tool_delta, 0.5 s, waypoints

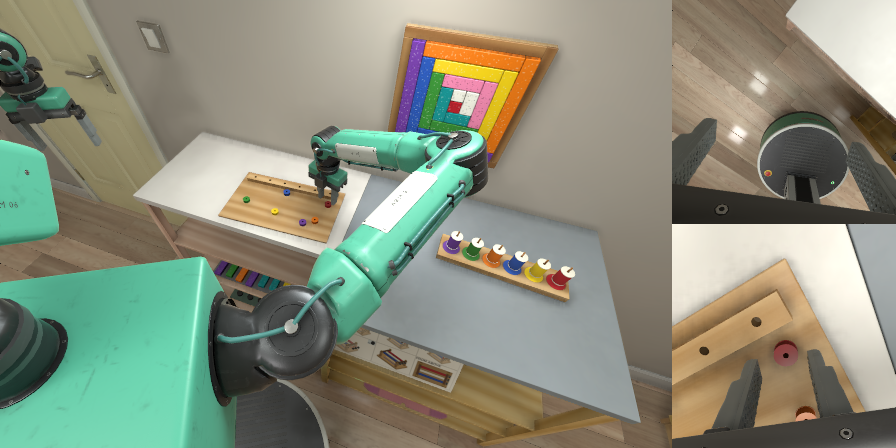R -13 708 687, -1 100 0, 81 1 -58, 39. L -626 457 614, 0 100 0, 98 0 17, 110. Base. Camera 753, 2 77 63, 100 -2 0

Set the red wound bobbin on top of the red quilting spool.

R500502522 L500500500500500500500 B500500500
